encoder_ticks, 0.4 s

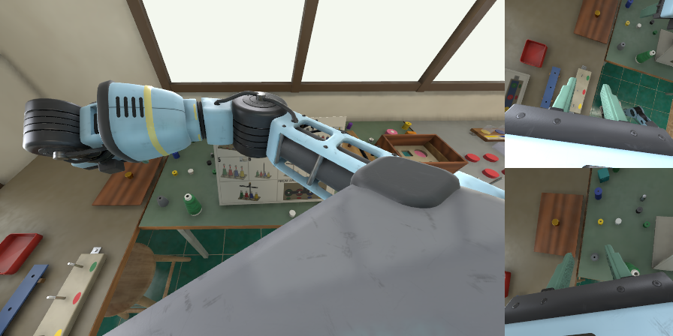R joints 108 -8 -83 68 -125 93 83, 583 91 1022, 49 -9 -87, -18 -98 0, 52. L joints 121 86 -77 130 -85 78 21, 416 345 1124, 46 -21 -86, -43 -90 0, 42. Torso joints 453. Base. Head -30 50. Camera 152 -39 1364, 56 -32 -77, -50 -87 0
3275,1962,1102,2823,623,3101,2997,52,3430,3026,1166,3529,1078,2939,2286,42,453,0,0,2048,1706,2617

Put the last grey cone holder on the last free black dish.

3176,1948,1030,2784,554,3008,3028,52,3430,3026,1167,3530,1078,2939,2286,42,453,0,0,2048,1706,2617
